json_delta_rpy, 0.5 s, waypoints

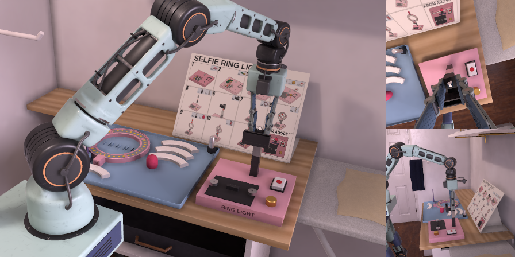R 567 -264 181, 0 0 -100, 6 -100 0, 25. Base. Camera -559 -526 754, 82 34 -45, 41 -91 5

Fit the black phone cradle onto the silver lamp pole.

{"arm": {"position": {"x": 0.0, "y": 0.0, "z": -12.0}, "rotation": {"roll": 0.2, "pitch": 0.2, "yaw": 0.8}, "grip": 0.00}, "base": {"forward": 0.1, "left": 0.0, "turn_left": 0.0}}
